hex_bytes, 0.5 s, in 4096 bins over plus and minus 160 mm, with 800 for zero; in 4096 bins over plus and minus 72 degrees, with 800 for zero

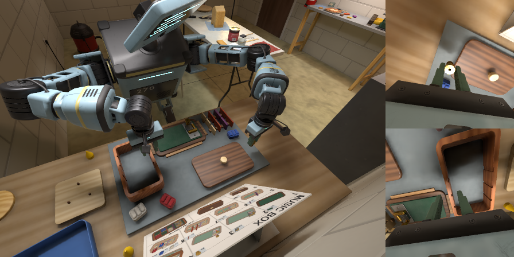R -144 561 367, -1 100 1, -88 0 -47, 36. L 277 588 443, 1 100 1, -81 1 -59, 24. Base. Camera 681, 3 76 65, 100 -3 0

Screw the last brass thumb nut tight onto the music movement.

800800800800800800ABF399B5C7A08027FD467FFB800800800
